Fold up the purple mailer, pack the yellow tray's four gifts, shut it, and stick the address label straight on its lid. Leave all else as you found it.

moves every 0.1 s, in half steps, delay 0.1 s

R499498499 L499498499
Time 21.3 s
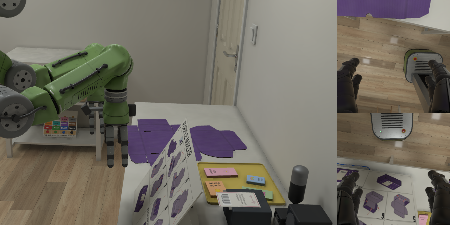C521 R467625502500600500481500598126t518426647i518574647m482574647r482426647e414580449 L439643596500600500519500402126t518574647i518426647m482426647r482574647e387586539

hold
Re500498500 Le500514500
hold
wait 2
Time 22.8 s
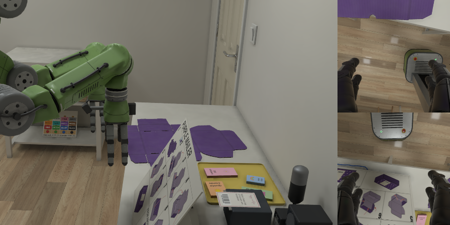C521 R467625506500600500481500598126t518426647i518574647m482574647r482426647e413579453 L439643600500600500519500402126t518574647i518426647m482426647r482574647e387588543

B504530496
B505534496
B506539495
B506543495
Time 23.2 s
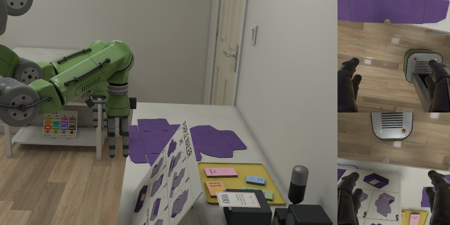C521 R467625519500600500482500598126t518426647i518574647m482574647r482426647e412579465 L440643613500600500518500402126t518574647i518426647m482426647r482574647e387588555

B507546494
B507550494
B508553493
B508556493
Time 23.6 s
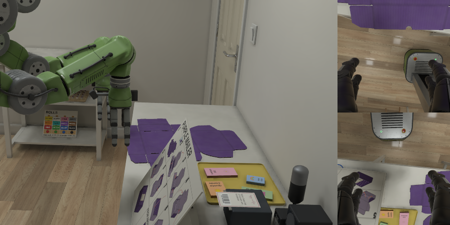C521 R466625537500600500484500599126t518426647i518574647m482574647r482426647e411579484 L441643632500600500516500401126t518574647i518426647m482426647r482574647e388588574

B509559493
B509562493
B509563492
B509564492
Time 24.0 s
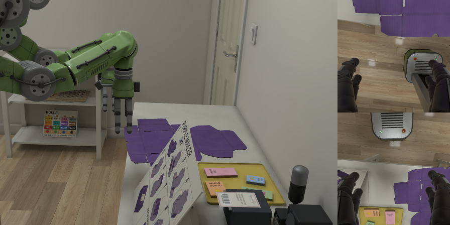C521 R467625561500600500486500599126t518426647i518574647m482574647r482426647e410579508 L443643657500600500514500401126t518574647i518426647m482426647r482574647e389588599

B510565492
B510566492
B510566491
B510566491
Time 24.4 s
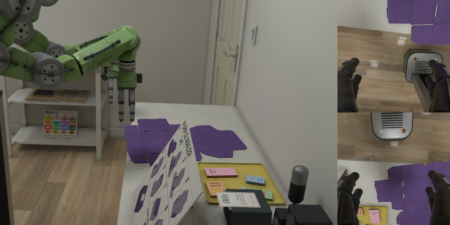C521 R467625587500600500489500599126t518426647i518574647m482574647r482426647e410579535 L447643683500600500511500401126t518574647i518426647m482426647r482574647e390588627

B510566492
B510565492
B509563492
B509561492
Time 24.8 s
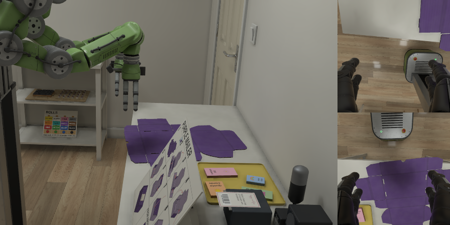C521 R469625614500600500491500600126t518426647i518574647m482574647r482426647e410579563 L451643710500600500509500400126t518574647i518426647m482426647r482574647e393588655

B509559493
B509557493
B508554493
B507551494
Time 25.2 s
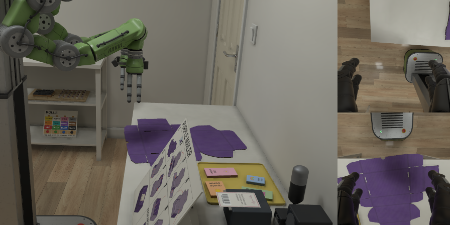C521 R471625637500600500493500600126t518426647i518574647m482574647r482426647e411579588 L455643733500600500507500400126t518574647i518426647m482426647r482574647e396588680

B506548494
B506544495
B506540495
B505535496
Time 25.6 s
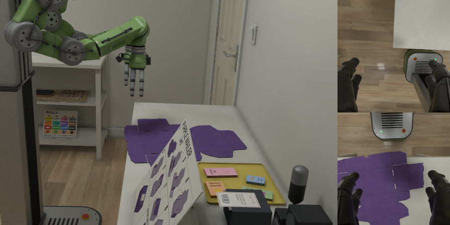C521 R472625655500600500495500600126t518426647i518574647m482574647r482426647e412579608 L458643752500600500505500400126t518574647i518426647m482426647r482574647e398588701

B504530496
B504526497
B503521497
B502516498
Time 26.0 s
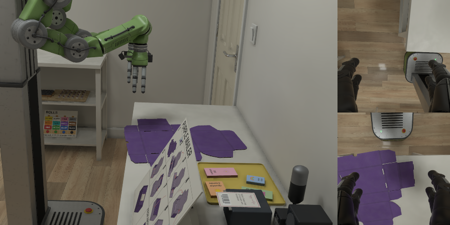C521 R474625667500600500496500600126t518426647i518574647m482574647r482426647e413579621 L460643764500600500504500400126t518574647i518426647m482426647r482574647e400588714

B502511499
B501506499
hold
hold
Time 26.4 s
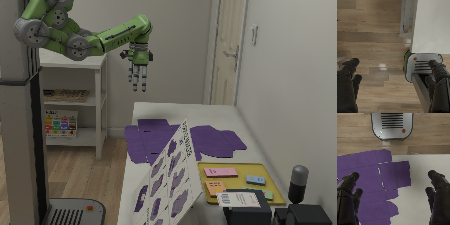C521 R474625670500600500497500600126t518426647i518574647m482574647r482426647e413579626 L461643767500600500503500400126t518574647i518426647m482426647r482574647e401588719

hold
hold
hold
E498500
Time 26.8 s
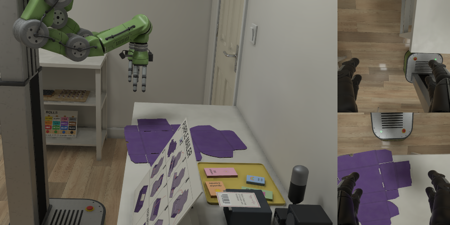C521 R474625670500600500497500600126t518426647i518574647m482574647r482426647e413579626 L461643767500600500503500400126t518574647i518426647m482426647r482574647e401588719

E481503
E451508
E418514
E394518
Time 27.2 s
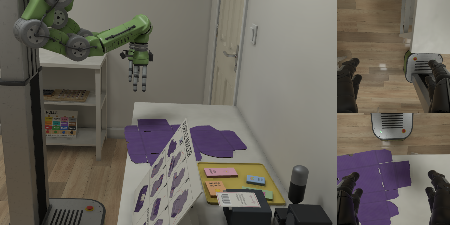C521 R474625670500600500497500600126t518426647i518574647m482574647r482426647e413579626 L461643767500600500503500400126t518574647i518426647m482426647r482574647e401588719

E388519
E402517
E434511
hold
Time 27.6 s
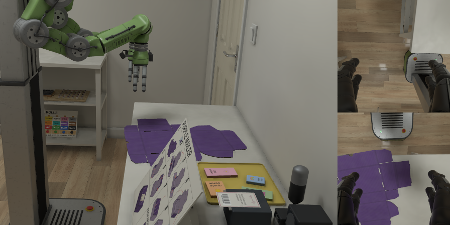C521 R474625670500600500497500600126t518426647i518574647m482574647r482426647e413579626 L461643767500600500503500400126t518574647i518426647m482426647r482574647e401588719

hold
hold
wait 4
R500500496
R504502492498498498500
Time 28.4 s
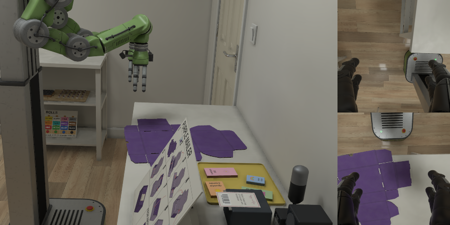C521 R474625670500600500497500600126t518426647i518574647m482574647r482426647e413579626 L461643767500600500503500400126t518574647i518426647m482426647r482574647e401588719

R510504488494498494500
R518506482490496490500
R525508475488494486500
R535510467484490482500
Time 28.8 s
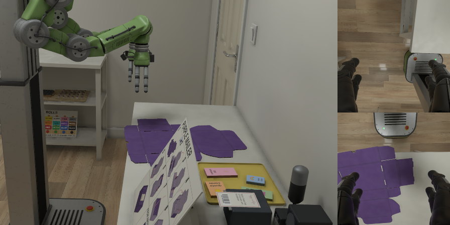C521 R477626668504600496495504600126t518426647i518574647m482574647r482426647e413580626 L461643767500600500503500400126t518574647i518426647m482426647r482574647e401588719

R541510461480488480500e496504498
R549508457477486475500e496502498
R555506453475484473500e494506496
R561500451471482469500e494508496
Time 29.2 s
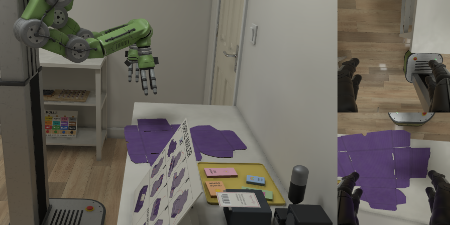C521 R486629660519597483488519597126t518426647i518574647m482574647r482426647e413581626 L461643767500600500503500400126t518574647i518426647m482426647r482574647e401588719

R565492450465478467500e494508496
R569486452461474465500e492508496
R573478454459470465500e492508496
R573470462455466465500e492510494
